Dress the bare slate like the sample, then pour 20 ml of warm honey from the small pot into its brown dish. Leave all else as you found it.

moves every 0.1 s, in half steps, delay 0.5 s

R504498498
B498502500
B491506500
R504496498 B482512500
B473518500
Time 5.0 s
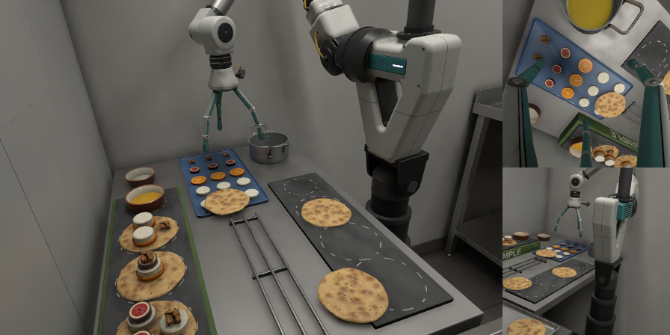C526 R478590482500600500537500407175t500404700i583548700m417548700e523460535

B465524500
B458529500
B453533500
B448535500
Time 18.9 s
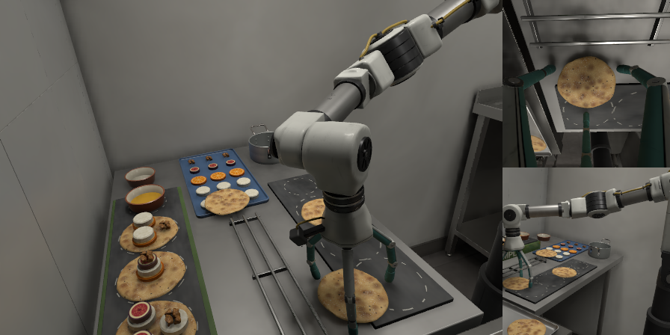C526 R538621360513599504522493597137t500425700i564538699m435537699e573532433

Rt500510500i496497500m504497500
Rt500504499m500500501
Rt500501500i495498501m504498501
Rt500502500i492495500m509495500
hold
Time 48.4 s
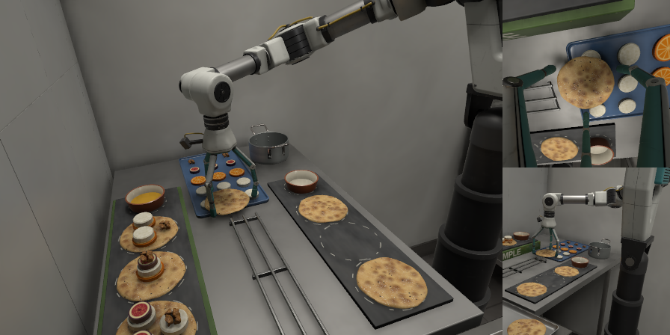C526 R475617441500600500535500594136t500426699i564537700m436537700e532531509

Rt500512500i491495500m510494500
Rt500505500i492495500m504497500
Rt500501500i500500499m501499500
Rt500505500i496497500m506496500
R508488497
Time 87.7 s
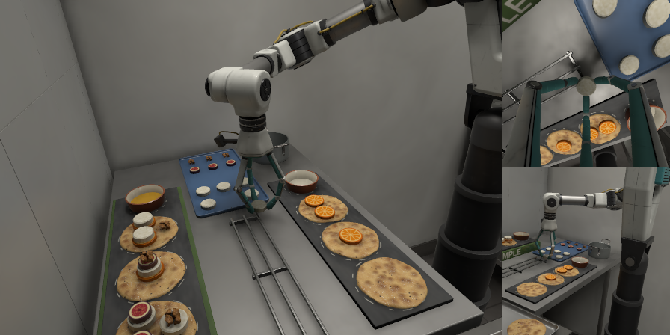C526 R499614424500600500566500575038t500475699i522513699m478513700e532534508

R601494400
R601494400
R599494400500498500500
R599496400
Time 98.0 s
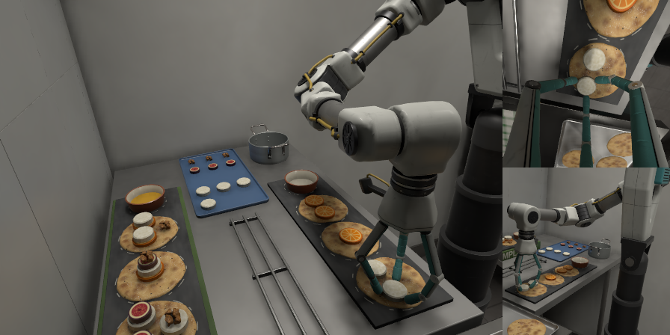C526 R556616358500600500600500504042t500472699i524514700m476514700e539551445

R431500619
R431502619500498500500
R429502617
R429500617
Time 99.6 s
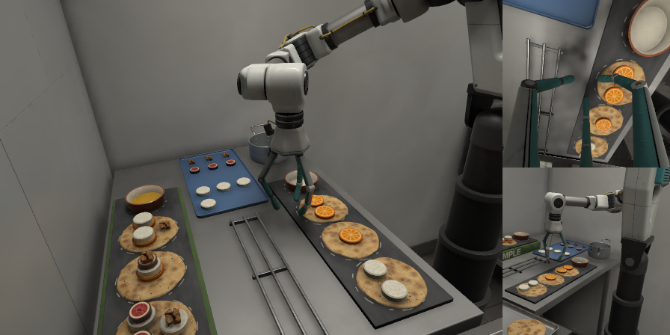C526 R516611422500600500600500505054t500467699i529517700m471517700e534537509

R434502613
R439502600
R450504585500498500500
R460508566
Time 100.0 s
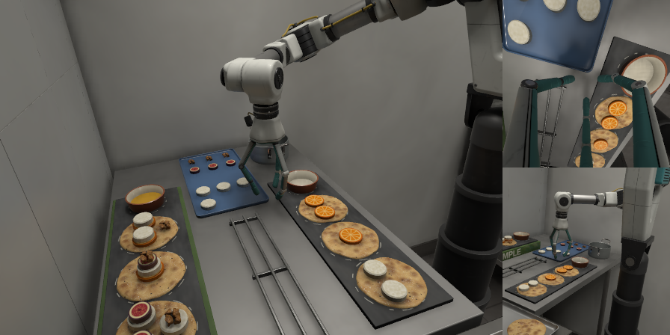C526 R504612441500600500600500506054t500467699i529517700m471517700e539531522

R473510549
R485508528
hold
hold
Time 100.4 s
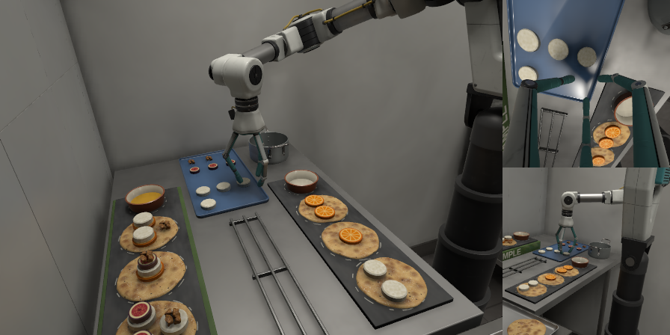C526 R492613459500600500600500506054t500467699i529517700m471517700e543526531

hold
hold
R502512500
R502524498
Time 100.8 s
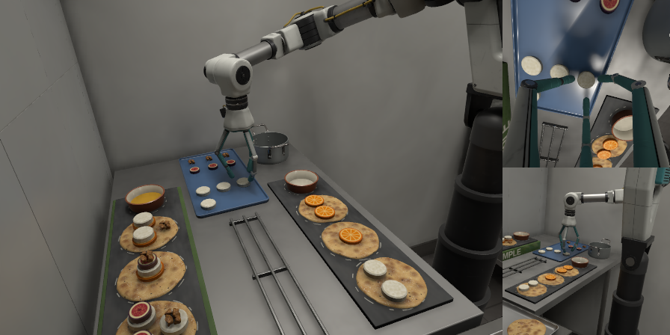C526 R487614469500600500600500507054t500467699i529517700m471517700e545524534

R504532498
R502530498
R504520498
hold
hold
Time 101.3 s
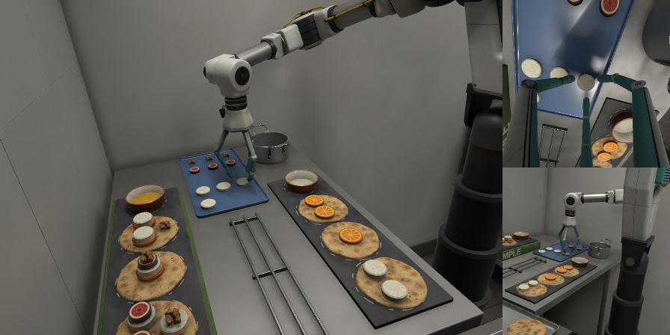C526 R486615469500600500600500507054t500467699i529517700m471517700e545524534

hold
hold
Rt500503500i497498500m503498500
Rt500508500i492495500m508495500
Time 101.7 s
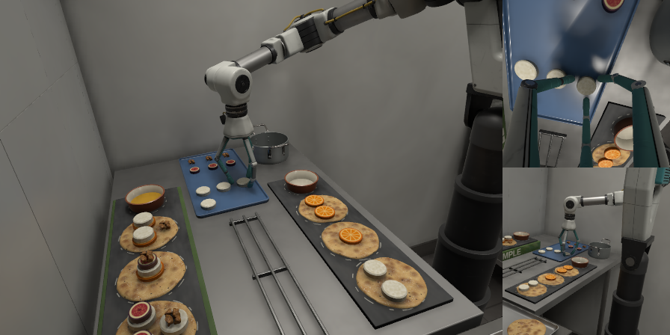C526 R486620469500600500600500507054t500467699i529517700m471517700e545526533

Rt500502500i498499500m501499500
Rt500504499i494496498m506496498
Rt500505499i494496498m506497498
hold
hold
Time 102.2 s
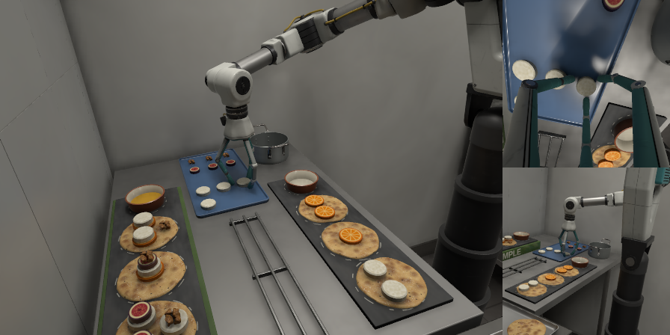C526 R486621469500600500600500507050t500468699i527516700m472516700e545527533

hold
R504494498m504497499
R509480491i495498499
R516464480
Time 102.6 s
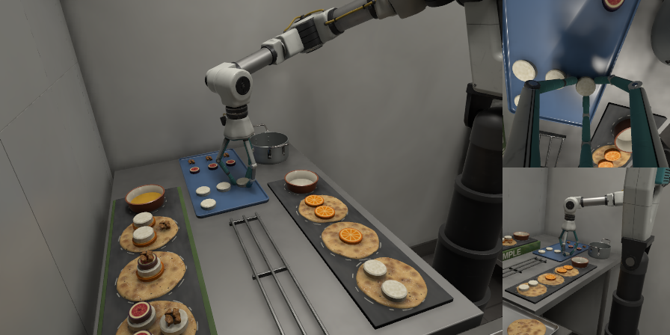C526 R486621469500600500600500507039t500474699i522512699m478513699e545527533

R538458452500498500500
R557464426502496500500
R575474402500494500500
R582484394502494500500
R588488389500494500500
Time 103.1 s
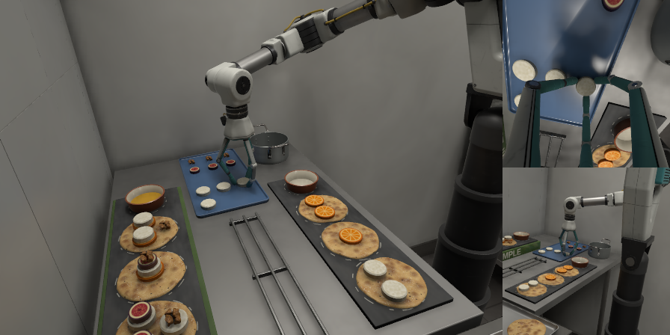C526 R486620469500600500600500507038t500474699i522512699m478513699e545526533

R590492389500492500500
R590492387500492500500
R588492387500492500500
R590492387500492498500
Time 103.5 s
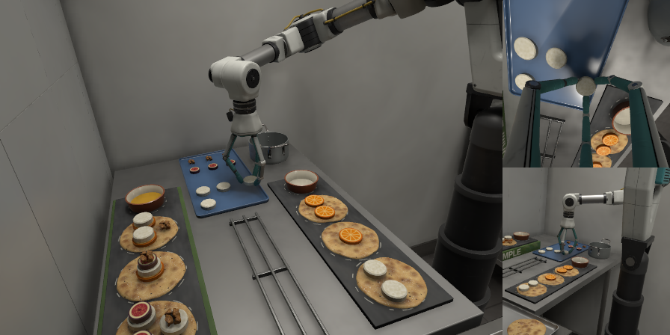C526 R493615460500600500600500509038t500474699i522513699m478513699e544527531

R590494389500490498500
R590492389500490500500
R588492389500490500500e474532414
R588492389500492500500
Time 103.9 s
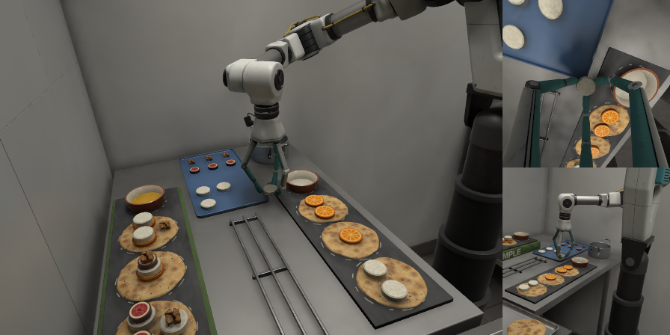C526 R507614442500600500599500513038t500474699i521513699m478513699e540532524

R588494387500492500500
R590494389500492500500
R590492387498490500500i496497499m505498499
R590492389498490500500
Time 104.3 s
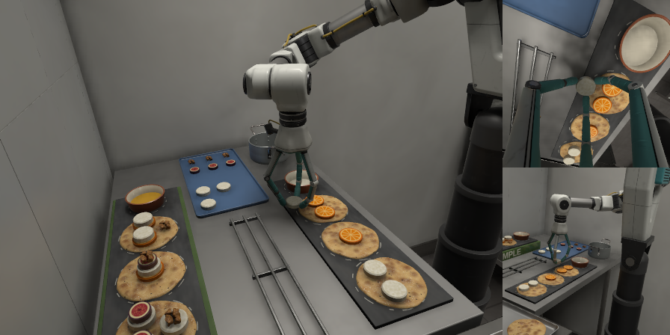C526 R521613424500600500598500518038t500474699i521513699m478513699e536538511

R588492389500492500500
R588494389500492500500
R588494389500494500500
R586498393498494500500
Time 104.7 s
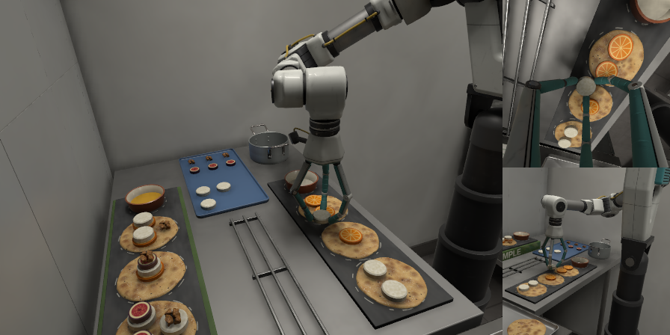C526 R535612407500600501597500522038t500474699i521513699m478513699e533544494

R579504402500494500500
R567514419
R550526439
R531532463498498500500
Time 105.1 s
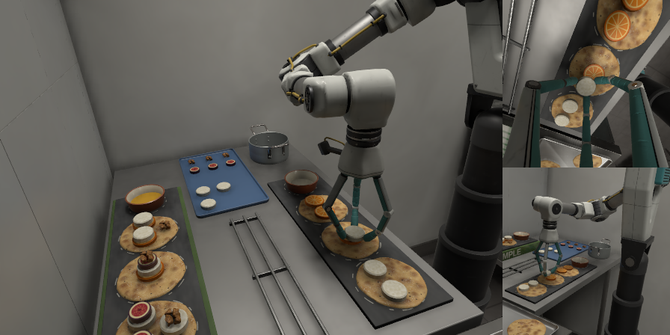C526 R547611391500600500596500527038t500474699i522512699m478513699e532549475

R516532480
R505522493
hold
hold
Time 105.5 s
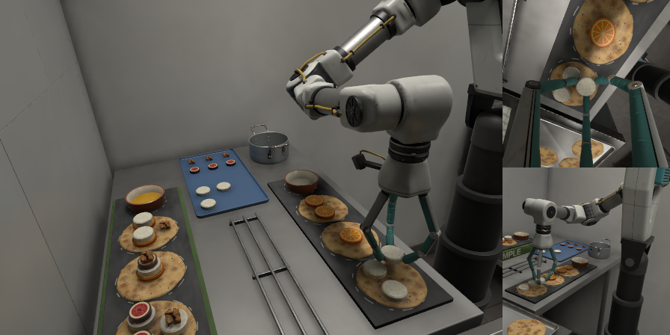C526 R562612373500600501595500530038t500474699i522512699m478513699e536552457

R504500500
hold
hold
Ri495498499
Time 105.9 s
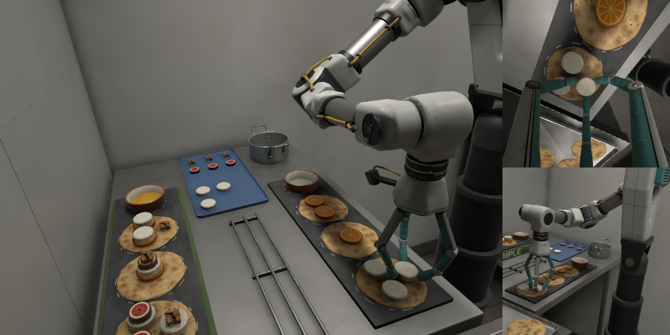C526 R565617368500600500595500531038t500474699i522512699m478513699e538554453

Rt500502500i496499500m503498500
Rt500501500i499500500m501499500
R502496498t500499500i501500500m499500500
R502492498t500499500m499501500
R502488498t500498500i502501500m498501500
R502476500t500497500i502501500m498501500
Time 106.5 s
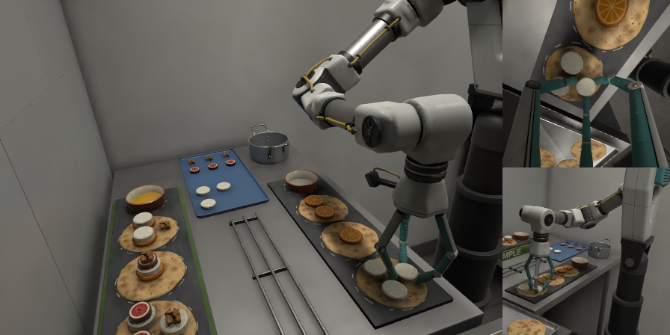C526 R565618368500600500595500531038t500474699i522512699m478513699e539554453

R498464504t500495500i505503500m496502500
R478460524502498500500m496502500
R452462549502494502500t500497500i504502500m497502500
R429474575502490500500m498501500
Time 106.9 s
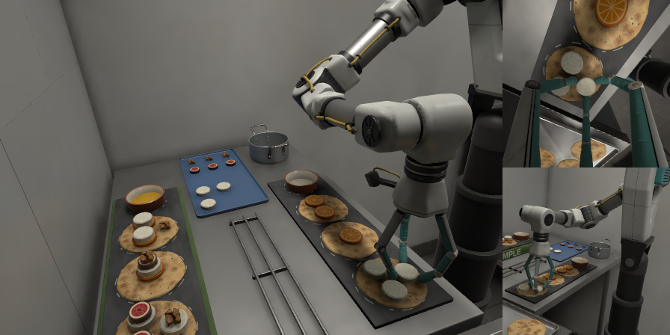C526 R565617368500600500595500531041t500473699i523513699m477514699e538554453

R414486591500488500500
R407494599500486500500
R403498602500484500500
R403500602500482500500
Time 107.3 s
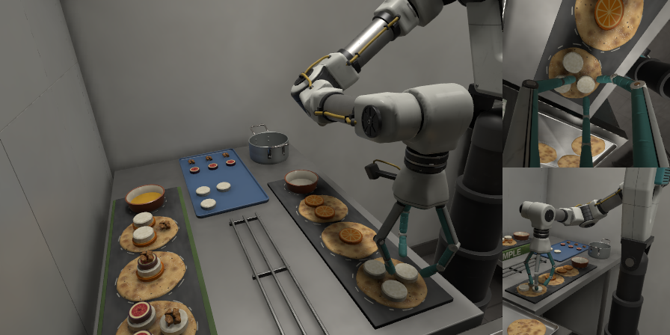C526 R565614369500600500595500531048t500469699i526515699m474515699e537552453

R403500602500480500500
R405502602500480500500
R403500602502478502500
R403500602502478502500
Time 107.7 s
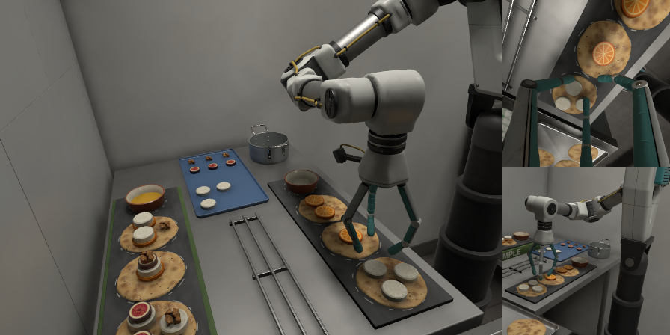C526 R551610382500600500593500537054t500467699i529516699m471517699e532548468

R403500602500478502500
R405500602500478500500
R403502602500478500500
R403500602500478500500
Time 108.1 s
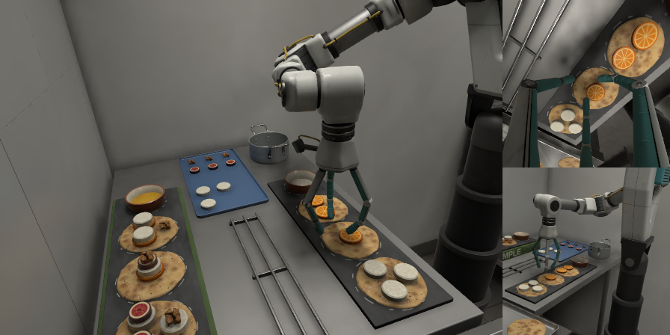C526 R535610399500600500589500546054t500467699i529516699m471517699e530542487

R403502602500480502500
R403500602500480502500
R403500602500480502500
R403500602500480500500
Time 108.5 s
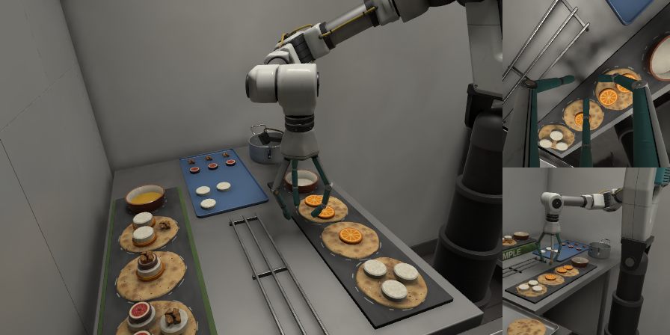C526 R519611415500600500582500557054t500467699i529516699m471517699e531535503

R403500602502482500500
R405500602502482502500
R409500597500484502500
R418502588500486502500
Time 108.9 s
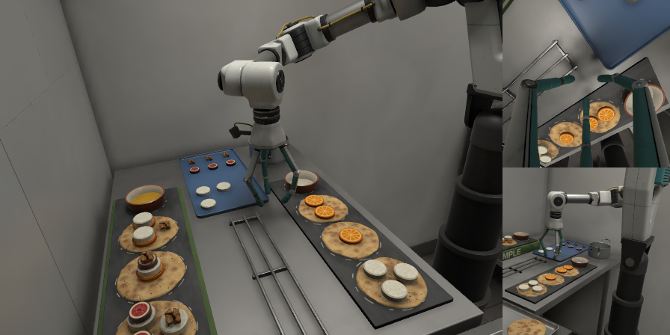C526 R503612431500600500575500566054t500467699i529516699m471517699e534530514

R431504575500490502500
R447508557500492502500
R462510542
R478508524
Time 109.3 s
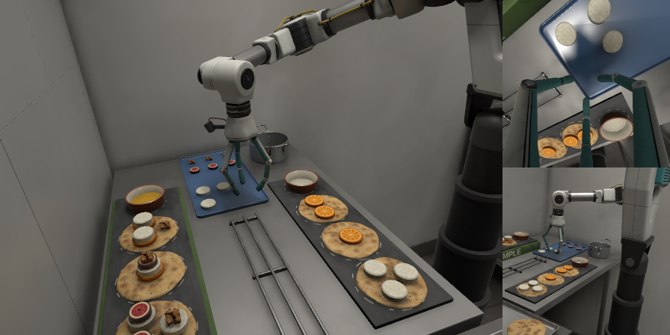C526 R487612448501600500567499574054t500467699i529516699m471517699e536526521

R491504513
hold
hold
hold
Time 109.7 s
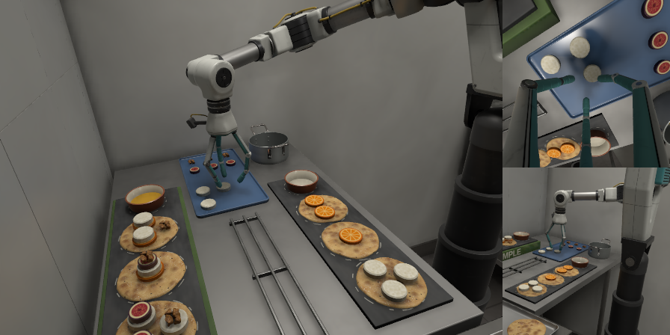C526 R475613461500600500562500578054t500467699i529516699m471517699e537524523

hold
hold
hold
R504496498
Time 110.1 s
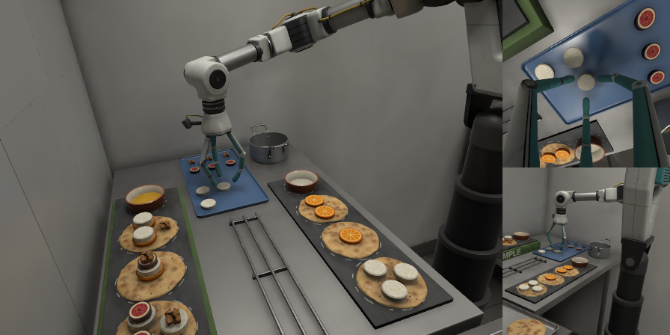C526 R471615464500600500562500579054t500467699i529516699m471517699e537524523

hold
hold
R504510498
R504524498
R504534498
R504530498
R504520498
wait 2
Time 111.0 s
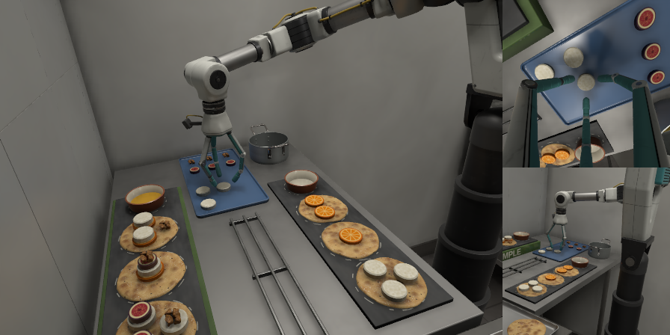C526 R472615464500600500562500579054t500467699i529516699m471517699e537524523

hold
hold
Rt500502500i498499500m502499500
Rt500508500i493496500m507496500
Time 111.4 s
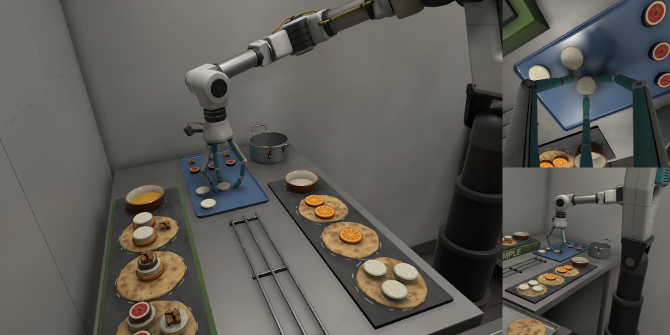C526 R472620464500600500562500579054t500467699i529516699m471517699e537526522

Rt500503500i499500500m501500500
Rt500504499i494497499m505497499
Rt500502500i498499500m501499500
Rt500504500i496498500m503498500
Rt500503501i497498501m503498501
Rt500498500i501500500
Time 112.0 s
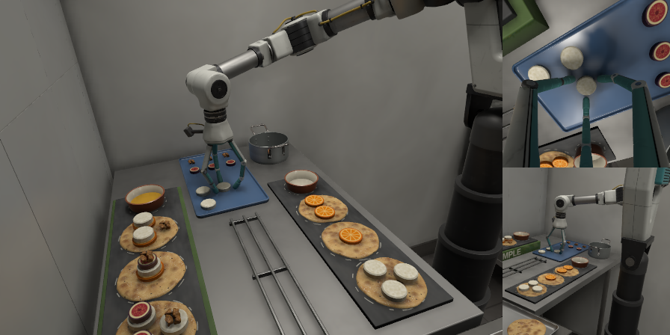C526 R472621464500600500562500579048t500470699i527515699m474515699e537527522

Rt500501500i498499500m501499500
Rt500505498i495497498m504498498
R504494498t500505499m504498498
R511480491t500505499i494497498m505497498
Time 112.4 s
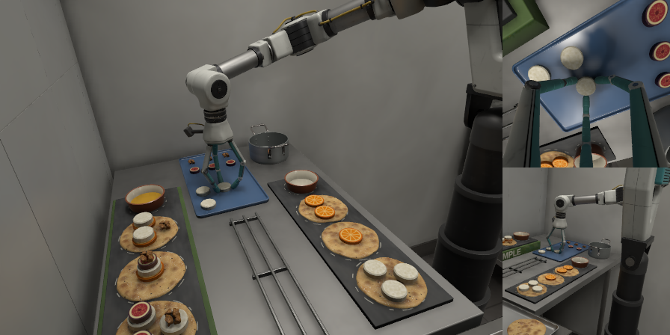C526 R472620464500600500562500579040t500474699i523513700m477513699e537527522

R522462482t500504500
R548458457i495497499m505497499
R574462435
R596474416
R606482407502498498500
R611488403
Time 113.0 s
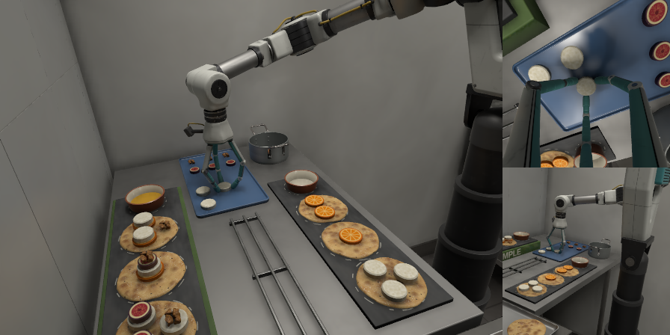C526 R472620463500600500562500579038t500475699i522513699m478513699e537526522

R611490403500498498500
R613492401
R613492403500498500500
R613492403
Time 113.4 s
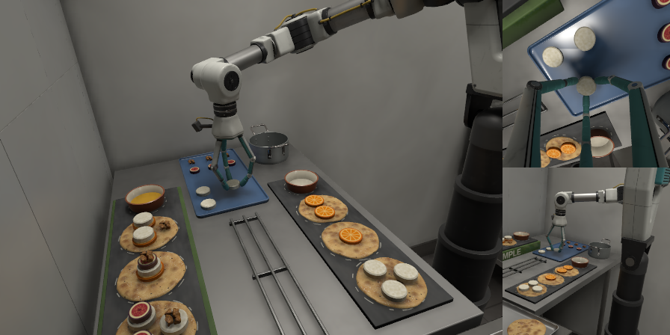C526 R481614455499600500562501579038t500475700i522513699m478513699e537525523

R611492401500498498500
R611490401500498498500
R611490401
R611490403
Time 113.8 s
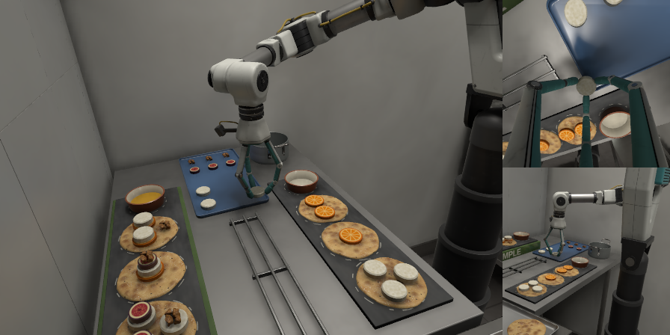C526 R499613440500600500561500579038t500475700i522513699m478513699e536528519

R611492403500498500500
R609494405e486530415
R602496410
R591502423
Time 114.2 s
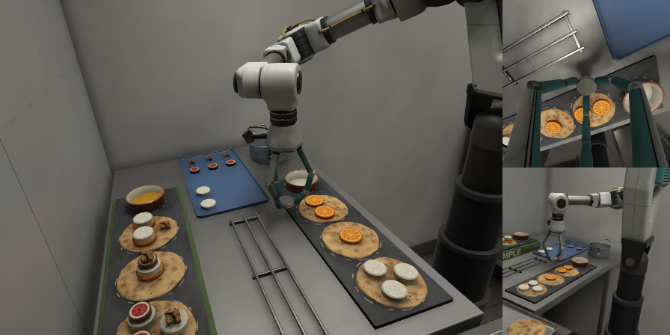C526 R514612426500600500560500580038t500475700i522513699m478513699e533533511

R572510437
R550520459t500504499m505498499
R526524479
R511520493
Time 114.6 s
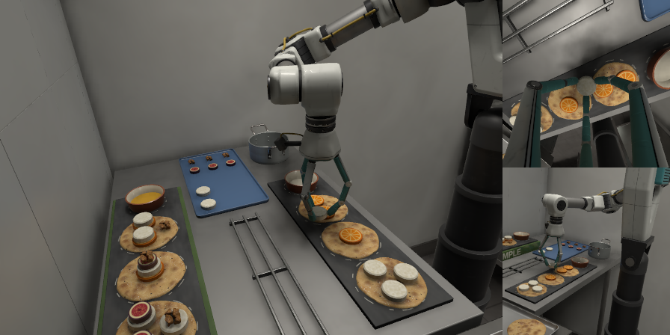C526 R534611409500600501559500580038t500475700i522513699m478513699e531539497

hold
hold
hold
hold
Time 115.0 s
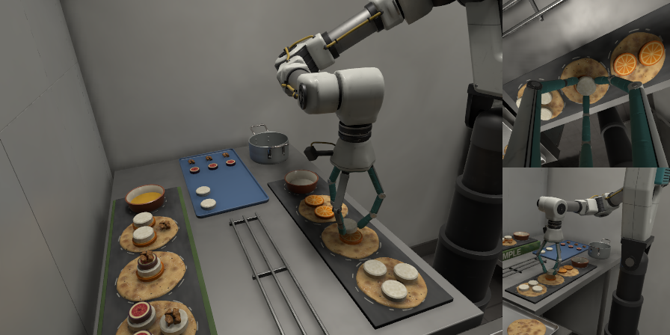C526 R546612398500600501559499581038t500475700i522513699m478513699e530543485

hold
hold
Rt500502499i497499499m503499499
R502496498t500499500i500500501m500500501
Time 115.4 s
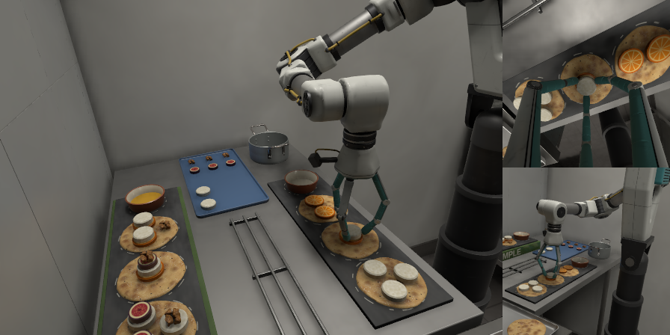C526 R547615397500600501559500581038t500475699i522513699m478513699e531545484

R502492498i501500500m499500500
R502486498t500498500i501501500m498501500
R504474498t500498500i502501499
R498464502500498500500t500497500i503502500m497502500
R473460515t500494500i505503500m495503500
R443466532500496500500i504502500m496502500
R412478547500494500500
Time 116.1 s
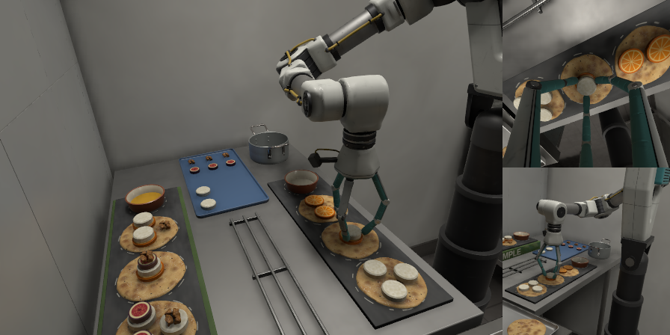C526 R547615397500600500559500581040t500474699i523514700m477514700e531545484

R395490558500492500500t500499500m499500500
R386498563500492500500
R382502564500490502500
R380504564500490502500
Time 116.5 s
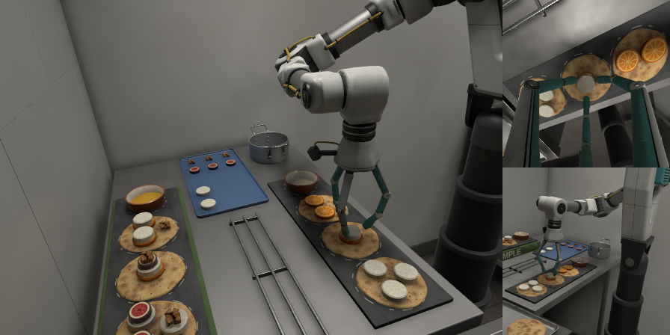C526 R546611398500600500559500581048t500470699i526516700m474516699e530543485

R380506564500488502500
R380506564500488502500
R382504564500488500500
R382504564500488500500
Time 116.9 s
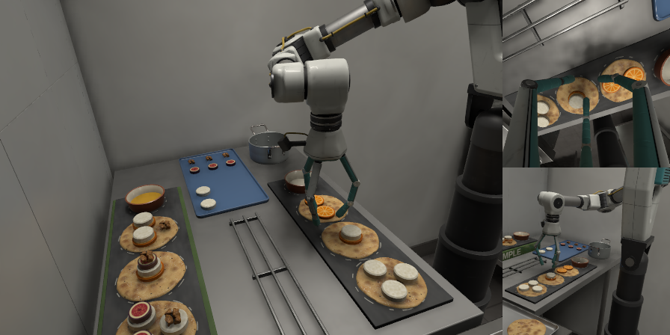C526 R531608406501600500556499583054t500467699i529517699m471517699e529537494

R380504564500488502500
R382506566500488502500
R382506566500488502500
R384506563500490502500
